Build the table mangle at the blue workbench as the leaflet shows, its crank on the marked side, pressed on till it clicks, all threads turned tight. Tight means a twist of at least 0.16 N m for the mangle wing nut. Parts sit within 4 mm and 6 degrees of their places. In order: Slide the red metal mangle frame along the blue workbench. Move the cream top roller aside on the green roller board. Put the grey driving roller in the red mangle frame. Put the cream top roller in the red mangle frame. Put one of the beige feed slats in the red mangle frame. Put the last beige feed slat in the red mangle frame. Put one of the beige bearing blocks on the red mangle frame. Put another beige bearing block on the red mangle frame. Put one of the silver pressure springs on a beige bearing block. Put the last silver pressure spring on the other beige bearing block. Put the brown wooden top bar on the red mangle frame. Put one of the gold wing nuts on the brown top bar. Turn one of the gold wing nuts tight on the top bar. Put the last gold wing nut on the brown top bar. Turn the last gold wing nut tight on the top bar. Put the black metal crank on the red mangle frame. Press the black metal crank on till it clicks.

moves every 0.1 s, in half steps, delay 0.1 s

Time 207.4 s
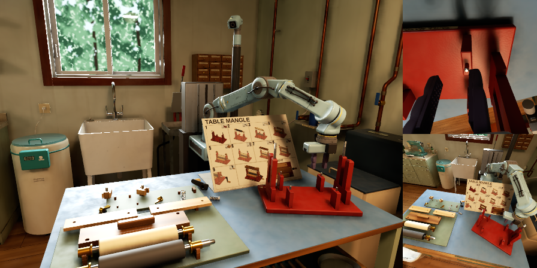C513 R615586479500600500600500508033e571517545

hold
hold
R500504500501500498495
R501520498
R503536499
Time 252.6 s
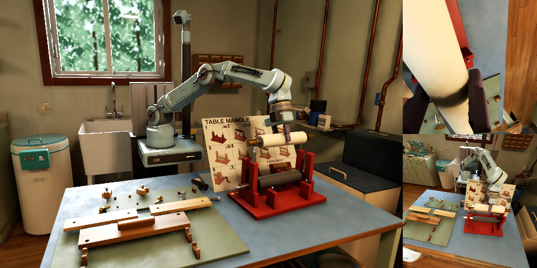C513 R573557460516592465539462416043e510505538

R497524503
hold
hold
hold
R497504501
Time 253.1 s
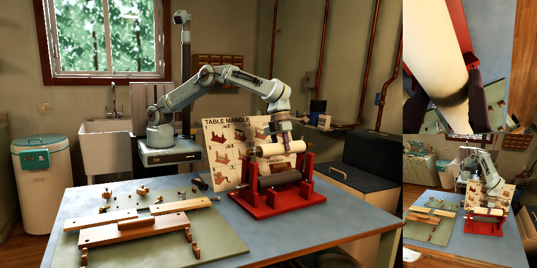C513 R573564461516592465539462416043e510506538

R494512504498500499500
R494518504
R497518503
R498518499
R500514500
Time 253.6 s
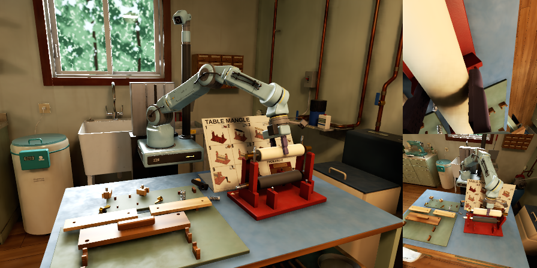C513 R573568461516592464539461417043e510505538

R499506502
R497500501
hold
hold
R499518502
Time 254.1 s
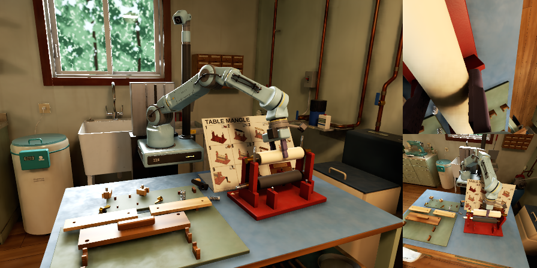C513 R573570461517592465539461417043e511506538

R499538502
R500546500
R500536500
R498528499
R497520501
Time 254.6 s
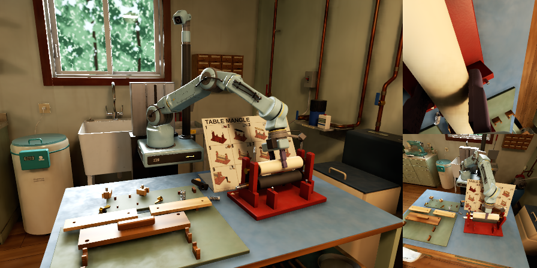C513 R573580461517592465539461417043e512509537

R499508502
hold
R500502500
hold
hold
